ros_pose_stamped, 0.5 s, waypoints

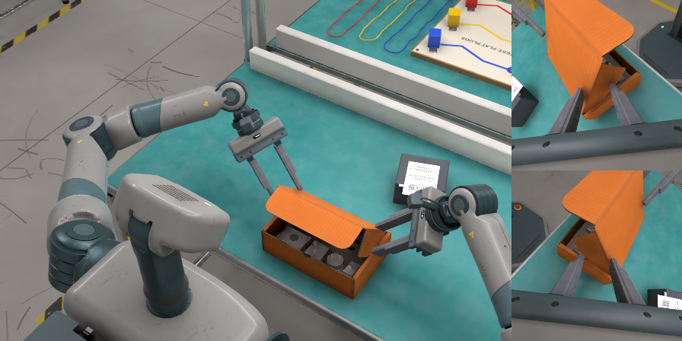R 575 -89 131, -7 64 -76, 90 38 23, 50. L 579 162 126, -12 -64 -76, -85 46 -26, 51. Base. Camera -325 -498 1317, 55 45 -71, 60 -80 -5
right_pose: {position: {x: 0.5747, y: -0.0888, z: 0.1310}, orientation: {x: -0.487, y: -0.802, z: -0.273, w: 0.212}}
right_gripper: {position: 0.0501}
left_pose: {position: {x: 0.5793, y: 0.1616, z: 0.1256}, orientation: {x: 0.443, y: -0.827, z: 0.272, w: 0.216}}
left_gripper: {position: 0.0511}
base: {forward: 0.0000, left: 0.0000, turn_left: 0.000}

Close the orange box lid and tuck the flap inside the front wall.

right_pose: {position: {x: 0.5363, y: -0.0974, z: 0.2010}, orientation: {x: -0.597, y: -0.723, z: -0.272, w: 0.218}}
left_pose: {position: {x: 0.5765, y: 0.1620, z: 0.1196}, orientation: {x: 0.422, y: -0.838, z: 0.262, w: 0.224}}
left_gripper: {position: 0.0504}
base: {forward: 0.0002, left: 0.0002, turn_left: 0.000}
